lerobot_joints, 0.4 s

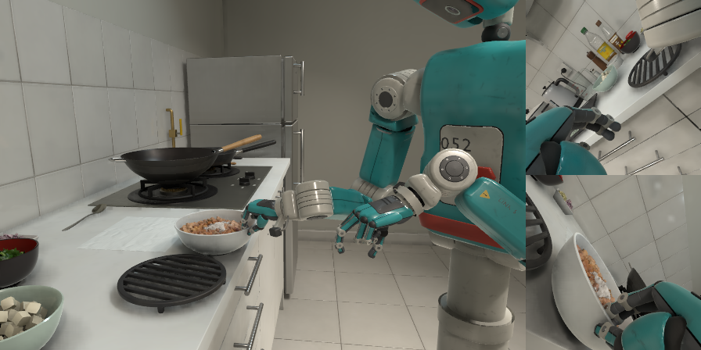R joints -7 17 -2 119 -51 -91 66, 267 -318 56, 9 -51 -85, 32 -80 51, 0, tips 11 29 81, 16 37 83, 4 37 82, -6 27 38, -14 26 34. L joints 13 11 -58 133 -11 -80 37, 249 -67 95, 21 -24 -95, -86 41 -30, 41, tips 10 -6 82, 15 -57 83, 4 -57 83, -7 -26 43, -14 -26 39. Torso joints 458. Camera 655 258 307, -58 -79 -20, -80 60 -2
{"right_j1.pos": -7.2, "right_j2.pos": 16.7, "right_j3.pos": -2.5, "right_j4.pos": 118.6, "right_j5.pos": -50.7, "right_j6.pos": -90.9, "right_j7.pos": 66.4, "right_grip.pos": 0, "right_thumb_x.pos": 10.6, "right_thumb_y.pos": 29.5, "right_thumb_z.pos": 80.8, "right_index_x.pos": 15.8, "right_index_y.pos": 36.8, "right_index_z.pos": 83.4, "right_middle_x.pos": 4.3, "right_middle_y.pos": 37.0, "right_middle_z.pos": 82.4, "right_ring_x.pos": -6.3, "right_ring_y.pos": 27.3, "right_ring_z.pos": 37.9, "right_little_x.pos": -14.1, "right_little_y.pos": 26.4, "right_little_z.pos": 34.2, "left_j1.pos": 13.2, "left_j2.pos": 10.8, "left_j3.pos": -58.3, "left_j4.pos": 132.6, "left_j5.pos": -11.1, "left_j6.pos": -80.3, "left_j7.pos": 37.5, "left_grip.pos": 65, "left_thumb_x.pos": 9.9, "left_thumb_y.pos": -5.5, "left_thumb_z.pos": 81.8, "left_index_x.pos": 15.3, "left_index_y.pos": -56.8, "left_index_z.pos": 82.6, "left_middle_x.pos": 3.8, "left_middle_y.pos": -56.7, "left_middle_z.pos": 82.9, "left_ring_x.pos": -6.7, "left_ring_y.pos": -26.3, "left_ring_z.pos": 43.2, "left_little_x.pos": -13.8, "left_little_y.pos": -26.1, "left_little_z.pos": 38.8, "t1.pos": 458.1}

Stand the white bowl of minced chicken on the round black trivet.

{"right_j1.pos": -7.3, "right_j2.pos": 16.6, "right_j3.pos": -2.5, "right_j4.pos": 118.6, "right_j5.pos": -50.7, "right_j6.pos": -90.9, "right_j7.pos": 66.5, "right_grip.pos": 15, "right_thumb_x.pos": 10.3, "right_thumb_y.pos": 21.6, "right_thumb_z.pos": 81.2, "right_index_x.pos": 15.6, "right_index_y.pos": 44.1, "right_index_z.pos": 83.4, "right_middle_x.pos": 4.2, "right_middle_y.pos": 44.3, "right_middle_z.pos": 82.6, "right_ring_x.pos": -6.4, "right_ring_y.pos": 27.4, "right_ring_z.pos": 37.8, "right_little_x.pos": -13.9, "right_little_y.pos": 26.4, "right_little_z.pos": 34.1, "left_j1.pos": 13.2, "left_j2.pos": 10.8, "left_j3.pos": -58.3, "left_j4.pos": 132.7, "left_j5.pos": -11.1, "left_j6.pos": -80.3, "left_j7.pos": 37.5, "left_grip.pos": 100, "left_thumb_x.pos": 9.9, "left_thumb_y.pos": 8.0, "left_thumb_z.pos": 81.8, "left_index_x.pos": 15.3, "left_index_y.pos": -69.2, "left_index_z.pos": 82.5, "left_middle_x.pos": 3.8, "left_middle_y.pos": -70.2, "left_middle_z.pos": 82.9, "left_ring_x.pos": -6.8, "left_ring_y.pos": -26.3, "left_ring_z.pos": 43.9, "left_little_x.pos": -14.2, "left_little_y.pos": -25.8, "left_little_z.pos": 39.2, "t1.pos": 458.0}
